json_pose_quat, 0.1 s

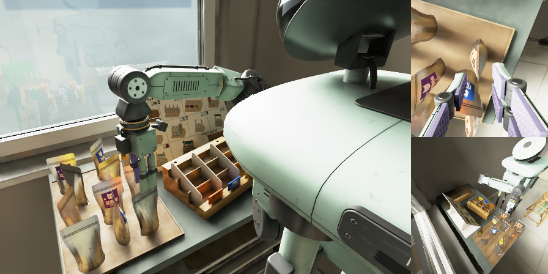R 497 209 189, 0 1 -100, -97 -25 0, 31. Base. Camera -16 352 585, 74 -48 -48, -54 -84 0
{"arm": {"position": [0.497, 0.209, 0.189], "rotation": [0.003, -0.792, 0.610, 0.001], "gripper": 0.031}, "base": [0.000, 0.000, 0.000]}

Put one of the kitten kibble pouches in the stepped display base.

{"arm": {"position": [0.497, 0.208, 0.185], "rotation": [0.003, -0.792, 0.610, 0.002]}}
